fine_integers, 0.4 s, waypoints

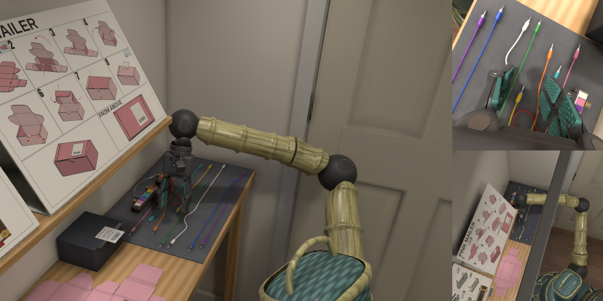R 652 -153 45, -18 30 -94, 82 57 2, 54. Base. Camera -118 454 763, 60 -64 -48, -70 -71 6
65240,-15297,4494,-13056,-25039,-2657,5402,0,0,0

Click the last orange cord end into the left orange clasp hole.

65444,-10845,3315,-14338,-27806,-137,5402,3,0,-1
